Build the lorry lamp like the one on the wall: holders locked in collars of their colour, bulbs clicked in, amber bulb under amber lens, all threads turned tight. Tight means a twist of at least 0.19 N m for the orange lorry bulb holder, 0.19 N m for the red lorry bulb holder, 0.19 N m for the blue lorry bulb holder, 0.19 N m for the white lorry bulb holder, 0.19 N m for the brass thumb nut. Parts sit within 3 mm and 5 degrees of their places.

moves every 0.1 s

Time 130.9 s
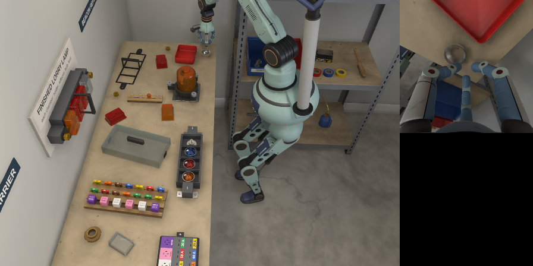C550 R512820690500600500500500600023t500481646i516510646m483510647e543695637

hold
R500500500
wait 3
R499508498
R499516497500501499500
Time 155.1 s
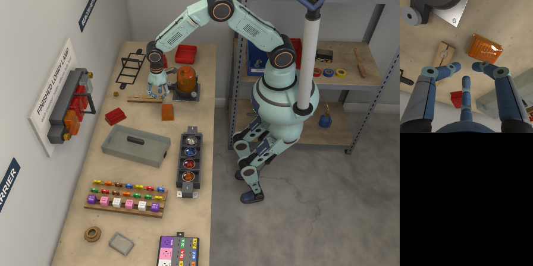C550 R452811575500600500493500400026t500479646i518511646m482510646e522695578

R485508547
R489511532
R494514517
R497510506500500501500
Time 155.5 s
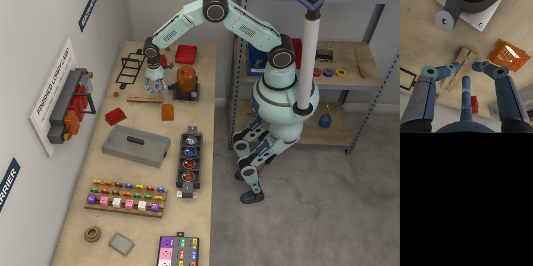C550 R448816587500600500494500400026t500479646i518511646m482510646e517700585

hold
hold
hold
hold
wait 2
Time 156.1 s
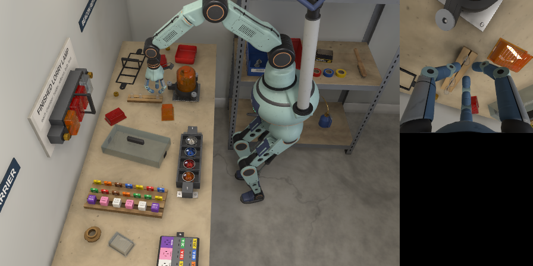C550 R448817587500600500494500400026t500479646i518511646m482510646e517701585

R501508500
R501516500
R500519500
R500518500500500499500
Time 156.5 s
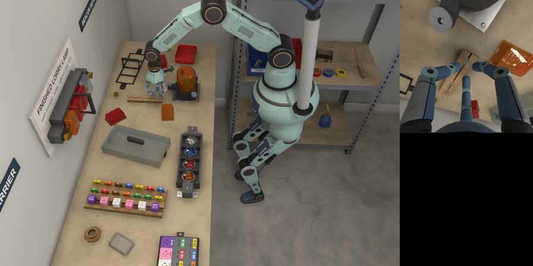C550 R448821587500600500494500400026t500479646i518511646m482510646e515703585

R500515500
R500511500
R500506500
hold
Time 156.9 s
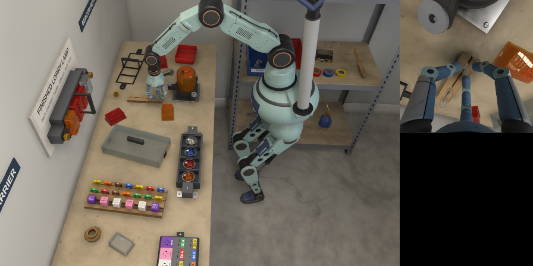C550 R448827587500600500494500400026t500479646i518511646m482510646e513706585

hold
hold
Rt500505500i496498500m503498500
hold
Rt500505500i496497500m503498500
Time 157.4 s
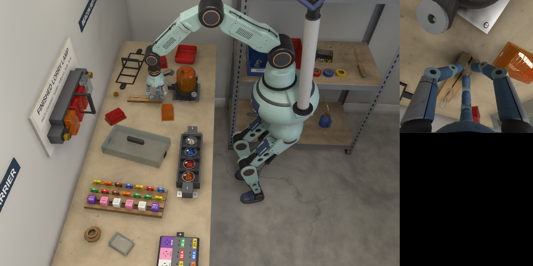C550 R448827587500600500494500400019t500483646i515509647m484509646e513706585

Rt500505500i496497500m504498500
Rt500505500i496497500
Rt500501500i499499500m501500500
Rt500505497i493496496m506497497
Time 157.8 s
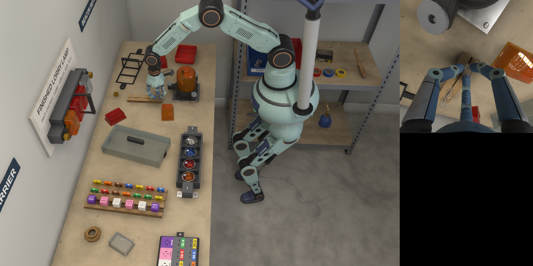C550 R448827587500600500494500400016t500485647i514508647m486508647e513706585

Rt500510495i487492492m512493493
Rt500513493i483490489m516491490
hold
R500496500i485491491
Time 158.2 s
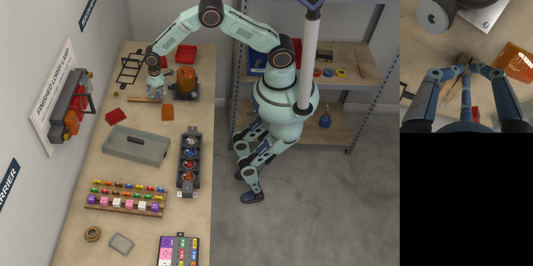C550 R448827587500600500494500400012t500487646i512507646m487507646e513706585

R500488499t500511494m515492492
R504481491500504500500
R509477479500511500500
R513478467500517500500
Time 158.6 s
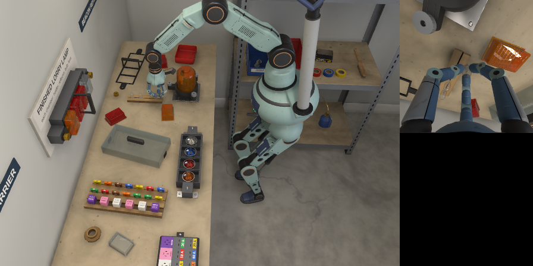C550 R451819581500600500483500401013t500487646i513507646m487507646e517701583

R516482460500519500500
R517486457500519500500
R517488456500520500500
R518490456500520500500
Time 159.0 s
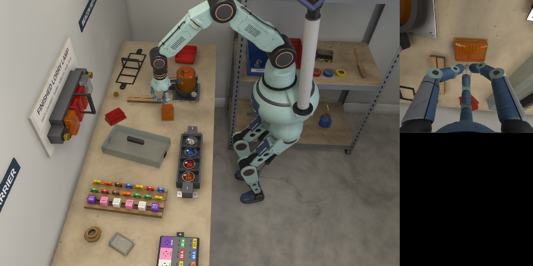C550 R458813562500600501455501411013t500487646i513507646m487507646e523694575

R518491455499519500500
R518491455499520500500
R518493455499520500500
R518494455500520500500
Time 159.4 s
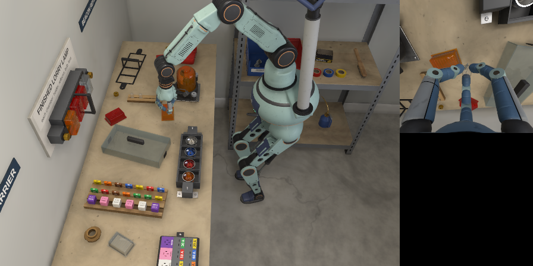C550 R466809543500600500431500427013t500487646i513507646m487507646e528691567

R518494454500520500500
R518495454499520500500
R519496455499520500500
R519497455499519500500
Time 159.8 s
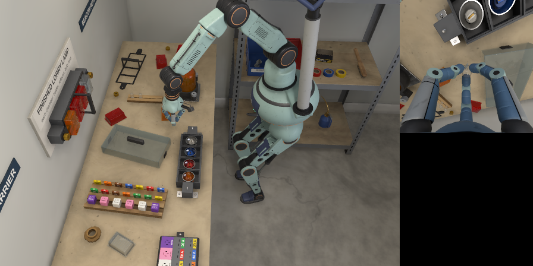C550 R474807523500600501413500451013t500487646i513507646m487507646e532690558

R518497455499519500500
R518498454499520500500
R518499455499520500500
R519500454499519500500
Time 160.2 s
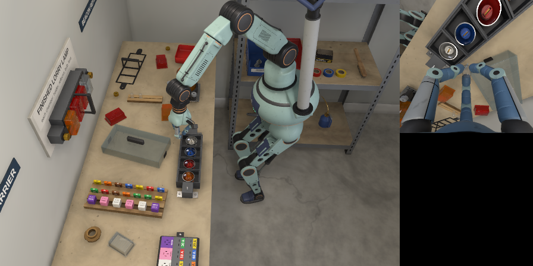C550 R482806503500600500402500478013t500487646i513507646m487507646e535691549

R518502454500516500500
R519506453500511499500
R519510453499505500500
R515514461
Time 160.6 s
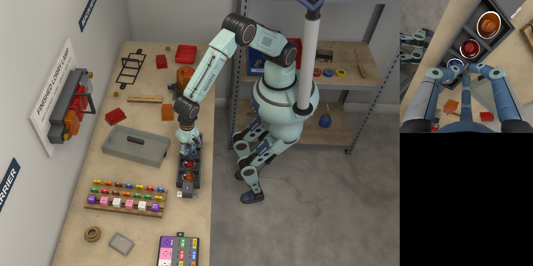C550 R490809483500600501400500492013t500487646i513507646m487507646e537697538

R509518478499500500500
R504516491
hold
Ri484492491
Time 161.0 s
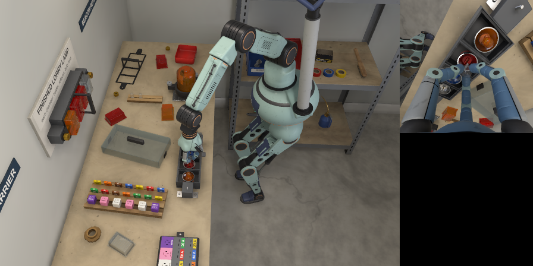C550 R492814479500600500400500492013t500487646i513507646m487507646e537701533

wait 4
R500500500
hold
hold
R500504499503502504500
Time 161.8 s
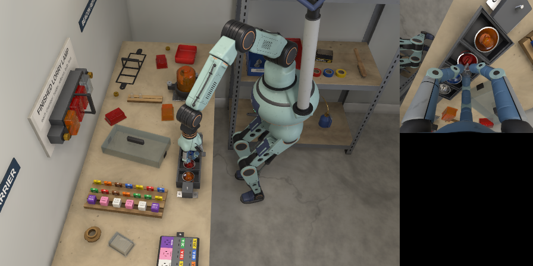C550 R492814479500600500400500492013t500487646i512508646m487507646e537701534

R501508498507504508500
R501510497508505509500
R501509497507505509500
R501507498505503506500
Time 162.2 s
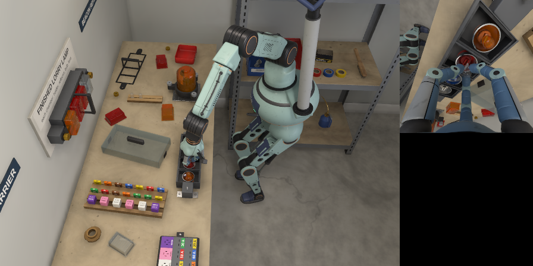C550 R492818478490599510401490497013t500487646i512508646m487507646e539704529

R501506499503502503500
R500505500
R500503500
R501502500
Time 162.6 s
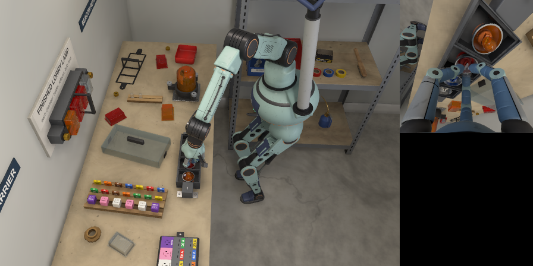C550 R492820478486598514401486499012t500487646i512508646m487507646e539705527

R502502500
R503502500
hold
R500502498500500497500
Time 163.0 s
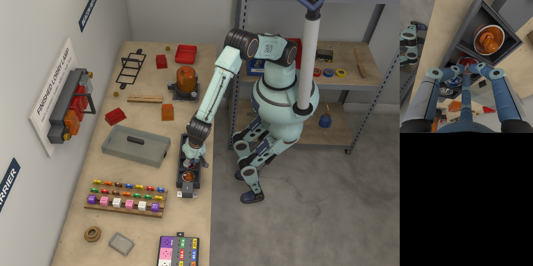C550 R493820478486598514401486499012t500487646i512508646m486507646e540705527

R498501498500500494500
R497501500496500494500
R497502503491500495500
R498501503492500497500
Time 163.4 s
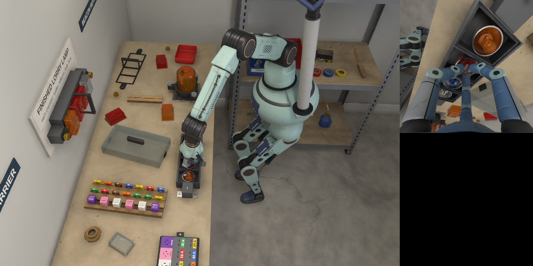C550 R492821478494600508400494500012t500487646i512508646m486507646e537706529

R498501502495500498500t500508496i488492493m514494493
R499502501497500499500t500509495i487492492m515493492
R500502501498500500500
hold
